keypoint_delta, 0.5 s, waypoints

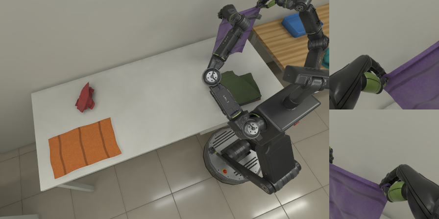R 541 823 1060, -58 80 17, -40 -46 79, 0, tips 12 51 119, 21 55 125, 2 59 127, -13 49 122, -27 51 109. L 341 825 979, -3 88 48, 25 47 -85, 0, tips 16 -47 121, 16 -62 125, 4 -56 125, -13 -53 121, -28 -55 110. Base. Camera 2066, -2 90 43, 100 2 0

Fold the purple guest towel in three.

R500500500501500500501500500t509527483i499477489m503484491r500500500l500500500 L500500500t504471482i504525490m501510495r500500500l500500500 B500500500
